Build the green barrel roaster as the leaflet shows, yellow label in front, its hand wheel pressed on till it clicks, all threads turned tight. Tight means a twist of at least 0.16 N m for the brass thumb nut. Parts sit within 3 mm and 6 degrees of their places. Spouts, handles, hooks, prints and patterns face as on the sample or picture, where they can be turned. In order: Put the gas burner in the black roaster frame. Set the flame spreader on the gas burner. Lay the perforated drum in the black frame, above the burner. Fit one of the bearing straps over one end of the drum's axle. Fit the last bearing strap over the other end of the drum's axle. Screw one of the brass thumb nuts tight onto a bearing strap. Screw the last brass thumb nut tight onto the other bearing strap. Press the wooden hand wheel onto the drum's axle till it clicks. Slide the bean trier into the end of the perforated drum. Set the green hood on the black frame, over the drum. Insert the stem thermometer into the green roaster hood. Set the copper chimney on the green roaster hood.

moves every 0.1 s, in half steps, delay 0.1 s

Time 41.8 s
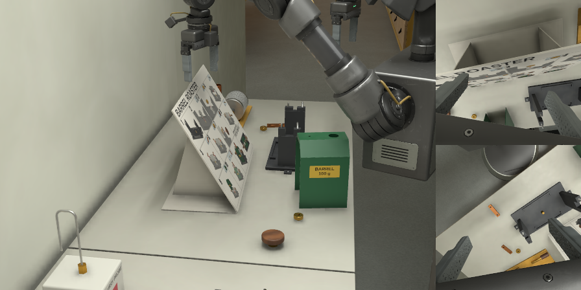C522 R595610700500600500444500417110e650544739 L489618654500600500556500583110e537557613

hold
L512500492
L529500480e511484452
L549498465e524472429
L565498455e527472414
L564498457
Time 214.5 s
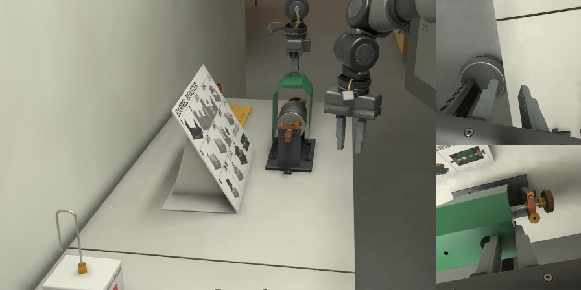C522 R558639700500600499519501598020e583548752 L572634555500600500415500553031e609545510

R502536501
R503516500
hold
R501496498
hold
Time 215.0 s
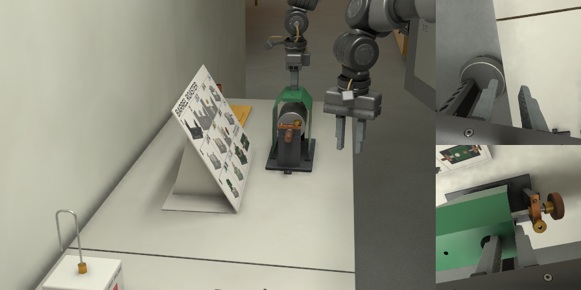C522 R558646700500600499519501598020e580553753 L571634555500600500415500553031e609545510

R500500500
R500504500
R500506500
R500506500500502500500
R500504500
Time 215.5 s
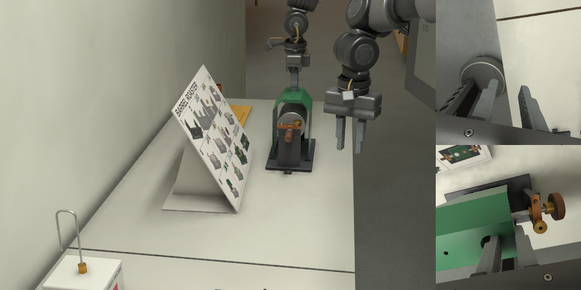C522 R558647700500600499519501598020e580553753 L571634555500600500415500553031e609545510

R500504500
R501504498
hold
hold
hold
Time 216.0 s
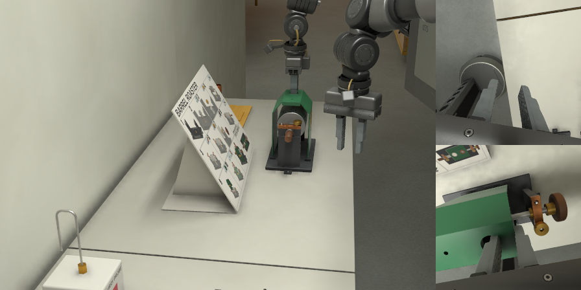C522 R558649700500600499520500598020e579554752 L571634555500600500415500553031e609545510

R500502500
R500506500
R500504500
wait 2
R501504498500500500510
hold
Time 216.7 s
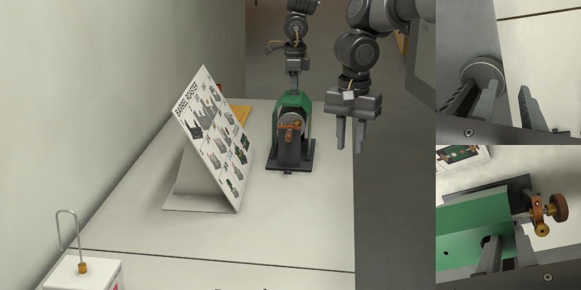C522 R558650700500600500520500598020e579555752 L572634555500600500415500553031e609545510

hold
hold
R500486500
R500466500
R495444503499498502500
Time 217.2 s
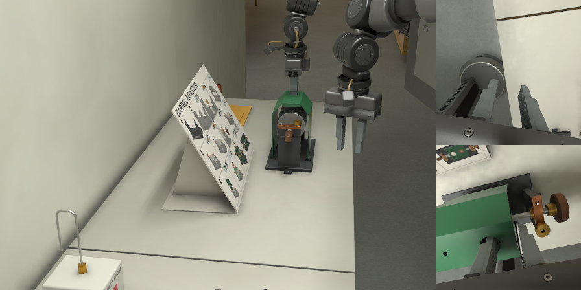C522 R558648700500600499520500598030e580553752 L571634555500600500415500553031e609545510

R482426509499494502500
R455442520499486504522e523472506
R420486535496476507500e505500507
R396520544495468509500e489524507
R389536546497468510500e479542506
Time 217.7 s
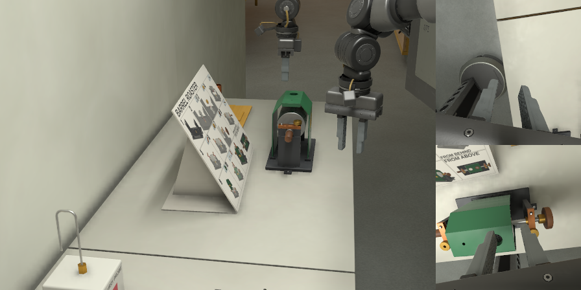C522 R548636704497600497509503600043e584549754 L572634555500600500415500553031e609545510

R391542548497468510500e473552504
R395540546498468512500e472556503
R395540546499468514500e470554496
R396540544499470514500e469552487
R393540544499470514500e465552479
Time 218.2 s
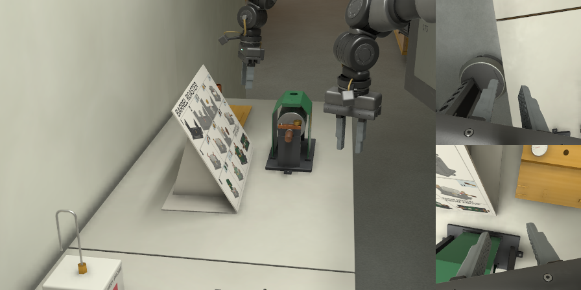C522 R516648718489599491475506597052e575564753 L572634555500600500415500553031e609545510

R392542546499468514500e460548464
R396548544500470513500e459560459
R404560541501472514500
R421574533501476511500
R444586524501484508500
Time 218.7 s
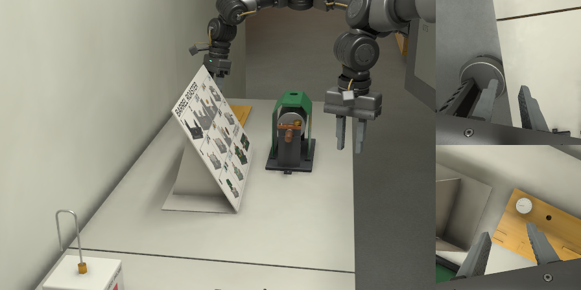C522 R491659729481597486451503587052e565577744 L571634555500600500415500553031e609545510

R469582513502492507500e480578465
R488564505e488560483
R497542500e496532492
R500518500
hold
